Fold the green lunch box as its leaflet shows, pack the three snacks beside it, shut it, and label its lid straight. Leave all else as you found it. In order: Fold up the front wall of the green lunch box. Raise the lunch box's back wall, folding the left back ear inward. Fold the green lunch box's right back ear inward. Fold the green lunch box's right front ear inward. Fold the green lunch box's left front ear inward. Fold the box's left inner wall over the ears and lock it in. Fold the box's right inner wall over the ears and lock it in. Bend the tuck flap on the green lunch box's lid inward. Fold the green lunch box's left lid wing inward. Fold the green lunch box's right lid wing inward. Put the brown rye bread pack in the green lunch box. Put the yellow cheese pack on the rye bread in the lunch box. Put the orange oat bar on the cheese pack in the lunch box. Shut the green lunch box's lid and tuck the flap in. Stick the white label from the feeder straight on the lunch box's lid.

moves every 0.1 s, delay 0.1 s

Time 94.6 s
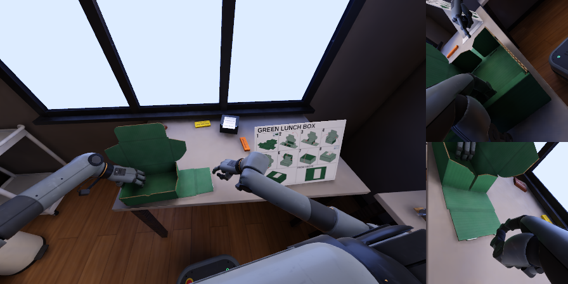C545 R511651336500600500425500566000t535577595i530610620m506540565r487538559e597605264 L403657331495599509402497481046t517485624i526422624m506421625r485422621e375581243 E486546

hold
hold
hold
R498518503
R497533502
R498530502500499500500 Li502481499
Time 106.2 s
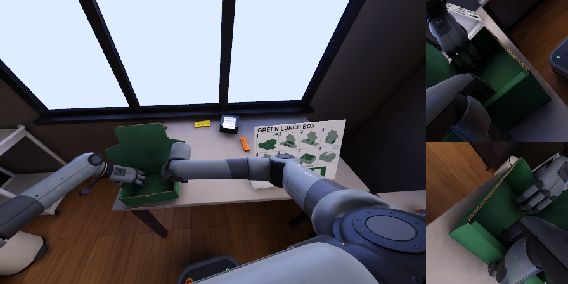C545 R453655339523594524403525493005t516536622i524557623m506559623r486559621e551595312 L403657331495599509402497481046t517485624i526422624m506421625r485422621e375581244 E486546

R500506501509496511500t503514496i499492497r500499500
R500506502509496511500t503512496
R500506502509496511500i499493497m500498499
R500506502510496511500t503511496
R500507502510495511500t503511497i500494498
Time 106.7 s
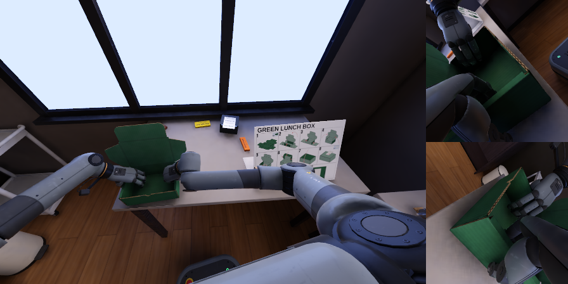C545 R453655339503591541401508489005t516536622i524557623m506558623r486558621e561600307 L403657331495599509402497481046t517485624i526422624m506421625r485422621e375581244 E486546

R500507503510495511500
R500507503509496512500t502511497i500495498m500499500r500498499
R500507503509496511500
R499506504506497506500
R498506504
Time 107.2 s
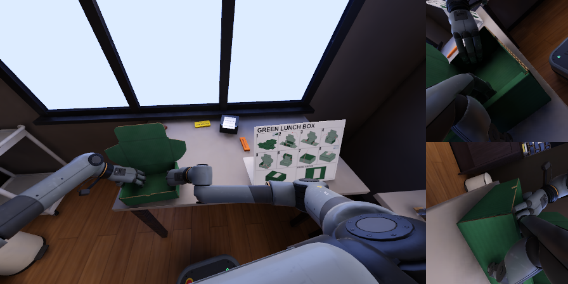C545 R453656339481580556402490481005t516535622i524556622m506558623r486558621e569607297 L403657331495599509402497481046t517485624i526422624m506421625r485422621e374581244 E486546

Rt502510497 Li502480500
hold
Rm500499499
hold
R500508502
R502511501
